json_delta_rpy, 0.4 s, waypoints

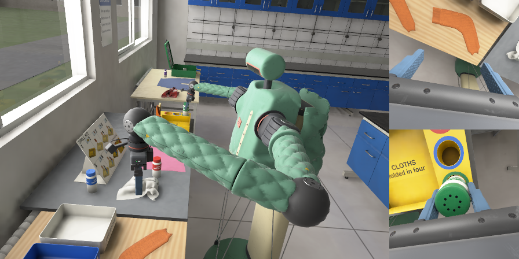R 257 -1066 135, 25 -5 -97, -21 -98 0, 51. L 675 440 436, 0 0 -100, 0 -100 0, 110. Base. Camera 673 1207 978, -20 -89 -42, -98 19 8

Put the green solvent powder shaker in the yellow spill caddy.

{"right": {"position": {"x": -0.5, "y": -0.2, "z": -9.9}, "rotation": {"roll": 0.0, "pitch": -0.1, "yaw": 0.0}, "grip": 0.38}, "left": {"position": {"x": -0.1, "y": 0.1, "z": -0.2}}}
